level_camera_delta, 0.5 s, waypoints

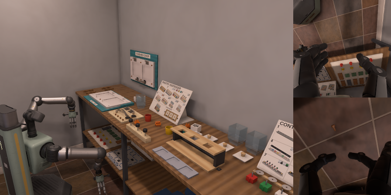R -434 1515 1780, 11 99 -1, 27 -4 -96, 28, tips 0 -24 129, 23 103 129, 0 22 131, -23 102 129. L -765 1017 2141, -1 100 -1, -27 1 96, 76, tips 0 48 145, 23 -46 147, 0 -46 146, -23 -46 147. Base. Camera 1619, 0 32 95, 100 0 0

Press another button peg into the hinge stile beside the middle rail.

R546555530500463497499t500500500i500499500m500500500r500500500 L500500500500500500501t500500500i500500500m500500500r500500500 B500500500
